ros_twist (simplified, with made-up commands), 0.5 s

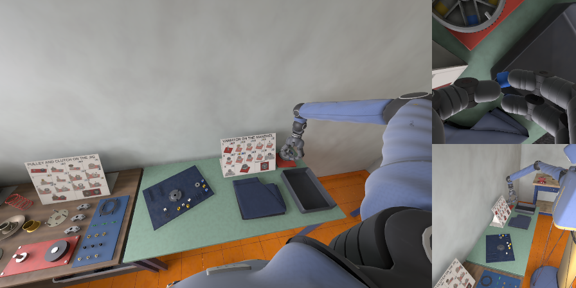R 633 -747 935, -22 2 -97, -83 -53 18, 3, tips 0 -15 159, 15 13 161, -15 8 159. Base. Camera 135 -35 1734, 69 -21 -69, -29 -96 -1

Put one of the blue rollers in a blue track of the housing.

twist: {linear: {x: 0.124, y: -0.069, z: -0.006}, angular: {x: 0.01, y: 0.03, z: 0.07}}
gripper: {position: 0.000}
thumb: {thumb_x: 0.000, thumb_y: 0.000, thumb_z: 0.000}
index: {index_x: 0.000, index_y: 0.000, index_z: 0.000}
middle: {middle_x: 0.000, middle_y: 0.000, middle_z: 0.000}
cmd_vel: {linear: {x: 0.000, y: 0.000}, angular: {z: 0.000}}
